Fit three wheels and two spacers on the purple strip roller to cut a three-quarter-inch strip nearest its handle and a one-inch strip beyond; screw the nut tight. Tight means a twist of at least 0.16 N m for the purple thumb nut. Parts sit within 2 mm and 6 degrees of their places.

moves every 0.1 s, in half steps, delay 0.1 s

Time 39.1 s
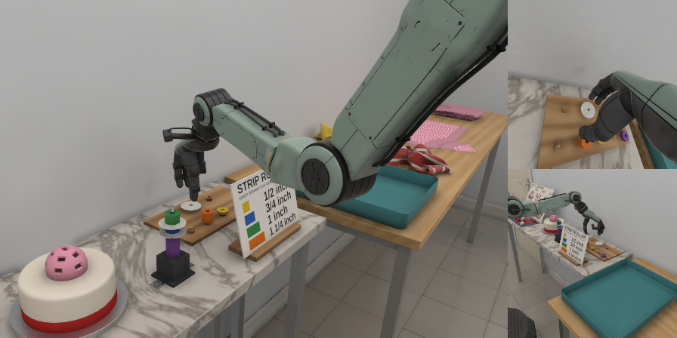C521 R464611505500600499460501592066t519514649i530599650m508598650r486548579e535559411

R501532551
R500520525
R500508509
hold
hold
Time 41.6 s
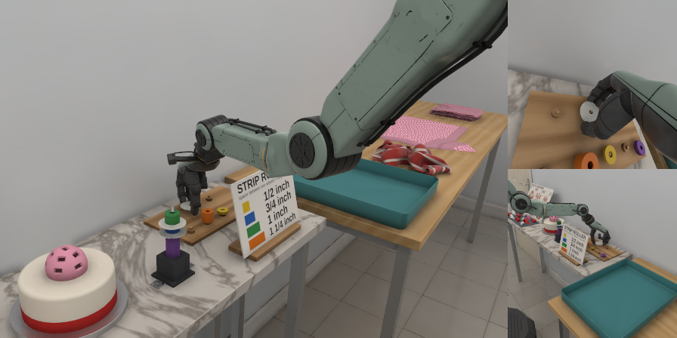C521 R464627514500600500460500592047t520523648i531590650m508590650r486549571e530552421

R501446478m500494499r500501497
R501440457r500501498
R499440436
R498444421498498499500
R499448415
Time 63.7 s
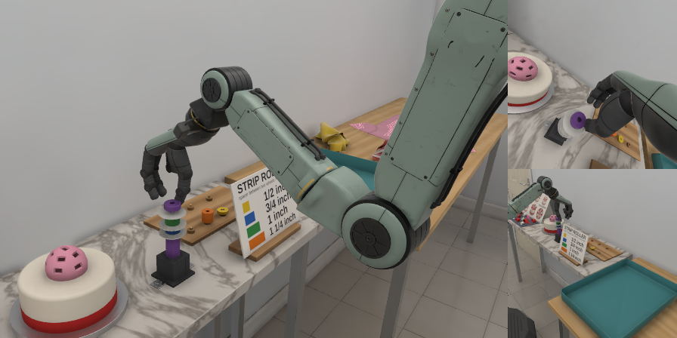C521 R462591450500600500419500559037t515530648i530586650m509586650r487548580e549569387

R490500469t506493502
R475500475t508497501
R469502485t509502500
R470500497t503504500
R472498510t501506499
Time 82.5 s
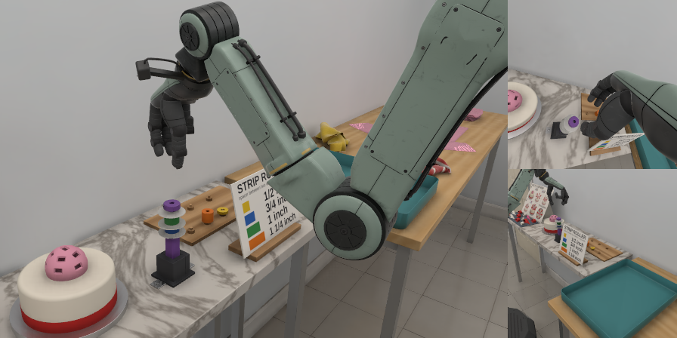C521 R464566443500600500452500588050t519522648i531590650m508591650r487548580e538567388

done
